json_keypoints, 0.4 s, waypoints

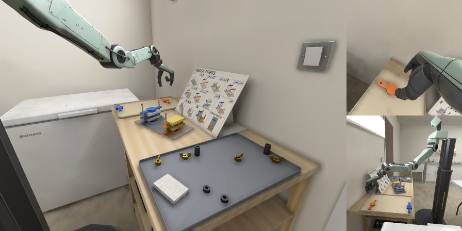R 707 525 140, 0 18 -98, 100 0 0, 41, tips 19 15 149, 19 97 150, 8 53 89, -13 49 80. Base. Camera 247 -593 373, 39 84 -37, 90 -42 -2
{"arm": {"points": [706.9, 503.9, 258.6, 676.6, 524.9, 140.4, 737.2, 525.1, 140.5], "thumb": [19.3, 15.1, 148.6], "index": [19.2, 96.9, 149.8], "middle": [8.2, 52.6, 89.5], "ring": [-13.3, 48.5, 79.5]}, "base": [0.0, 0.0, 0.000]}

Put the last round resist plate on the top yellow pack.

{"arm": {"points": [705.6, 508.1, 171.2, 675.4, 529.2, 53.0, 735.9, 529.4, 53.1], "thumb": [19.3, 15.4, 148.6], "index": [19.2, 97.1, 149.7], "middle": [8.2, 52.7, 88.7], "ring": [-13.3, 48.3, 79.4]}, "base": [0.1, 0.0, 0.000]}
